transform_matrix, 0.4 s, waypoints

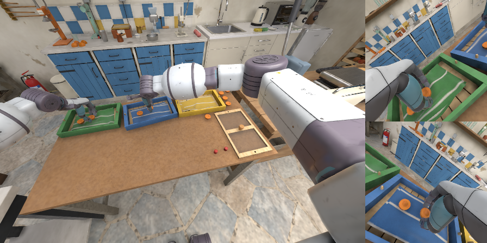R 816 73 58, 0 0 -100, 99 14 0, 31, tips 21 32 153, 30 84 155, 6 83 154. L 810 424 55, -1 0 -100, -99 16 1, 30, tips 21 -31 153, 30 -80 155, 6 -83 154. Base. Head -12 50. Camera 206 -16 601, 63 -13 -77, -21 -98 0
right matrix: -0.136 0.991 0.005 0.816 0.991 0.136 0.000 0.073 0.000 0.005 -1.000 0.058; gripper: 0.031; thumb: 0.021 0.032 0.153; index: 0.030 0.084 0.155; middle: 0.006 0.083 0.154
left matrix: -0.160 -0.987 -0.007 0.810 -0.987 0.160 -0.004 0.424 0.005 0.007 -1.000 0.055; gripper: 0.030; thumb: 0.021 -0.031 0.153; index: 0.030 -0.080 0.155; middle: 0.006 -0.083 0.154
base: 0.000 0.000 0.000
head: -0.209 0.873

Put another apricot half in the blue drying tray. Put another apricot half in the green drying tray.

right matrix: -0.137 0.991 0.007 0.816 0.991 0.137 0.002 0.073 0.001 0.007 -1.000 0.038; gripper: 0.016; thumb: 0.021 0.035 0.153; index: 0.030 0.081 0.154; middle: 0.006 0.082 0.154
left matrix: -0.158 -0.987 -0.006 0.810 -0.987 0.158 -0.002 0.424 0.003 0.006 -1.000 0.036; gripper: 0.016; thumb: 0.021 -0.034 0.153; index: 0.030 -0.077 0.154; middle: 0.006 -0.082 0.154
